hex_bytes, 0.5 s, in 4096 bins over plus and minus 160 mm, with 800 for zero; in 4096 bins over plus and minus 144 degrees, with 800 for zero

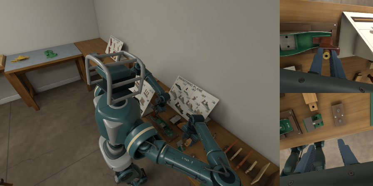R 305 784 455, -1 100 0, 55 0 -83, 50. L 144 848 770, -18 95 25, -37 -30 88, 16. Base. Camera 1826, 0 65 76, 100 0 0

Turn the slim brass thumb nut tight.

8008008008008008008BC8027FB8047FD801AFEEAD800800800
